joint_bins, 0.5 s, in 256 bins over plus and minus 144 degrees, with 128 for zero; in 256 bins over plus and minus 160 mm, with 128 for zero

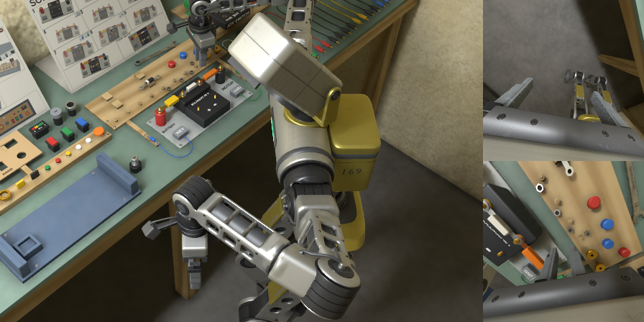R joints 81 106 -87 112 -90 84 -17, 277 -502 935, 0 0 -100, 40 -92 0, 21. L joints 1 115 23 125 -56 93 -139, 293 312 1115, 0 0 -100, 0 -100 0, 110. Torso joints 410. Base. Camera 277 1031 2279, -6 -64 -76, -100 5 4

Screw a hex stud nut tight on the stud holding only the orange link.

126 123 126 122 127 125 135 48 128 128 128 128 128 128 128 255 128 128 128 128
